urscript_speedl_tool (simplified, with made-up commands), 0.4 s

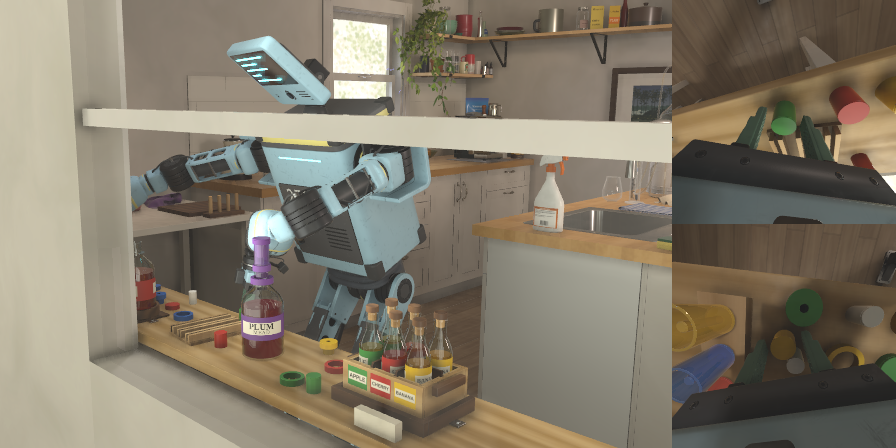R -779 569 2291, 8 98 18, 90 0 -43, 48. L -245 570 1831, -20 98 -5, 25 0 -97, 48. Base. Camera 599, 0 18 98, 100 0 0

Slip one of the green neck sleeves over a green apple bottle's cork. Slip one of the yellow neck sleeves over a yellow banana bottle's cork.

right: speedl(in_tool([0.000, -0.001, 0.000, 0.00, 0.00, 0.00]), a=5)
right: rq_move(188)
left: speedl(in_tool([0.000, 0.000, 0.000, 0.00, 0.00, 0.00]), a=5)
left: rq_move(189)
set_base([0.000, 0.000, 0.000])
